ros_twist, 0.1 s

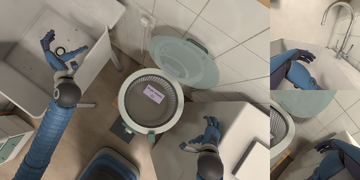R 794 -123 731, 0 0 -100, 100 0 0, 116, tips 15 -27 139, 23 111 142, 6 111 142, -11 111 137. L 768 557 890, 82 29 -50, 26 -96 -14, 116, tips 15 27 139, 23 -111 142, 6 -111 142, -11 -112 137. Camera 725 199 1523, 6 5 -100, 59 -81 0

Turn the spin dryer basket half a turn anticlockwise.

right_twist: {linear: {x: 0.000, y: 0.002, z: 0.000}, angular: {x: 0.00, y: 0.00, z: 0.00}}
right_gripper: {position: 0.116}
right_thumb: {thumb_x: 0.000, thumb_y: 0.000, thumb_z: 0.000}
right_index: {index_x: 0.000, index_y: 0.000, index_z: 0.000}
right_middle: {middle_x: 0.000, middle_y: 0.000, middle_z: 0.000}
right_ring: {ring_x: 0.000, ring_y: 0.000, ring_z: 0.000}
left_twist: {linear: {x: 0.015, y: -0.237, z: 0.096}, angular: {x: -0.10, y: -0.29, z: -0.78}}
left_gripper: {position: 0.116}
left_thumb: {thumb_x: 0.000, thumb_y: 0.000, thumb_z: 0.000}
left_index: {index_x: 0.000, index_y: 0.000, index_z: 0.000}
left_middle: {middle_x: 0.000, middle_y: 0.000, middle_z: 0.000}
left_ring: {ring_x: 0.000, ring_y: 0.000, ring_z: 0.000}
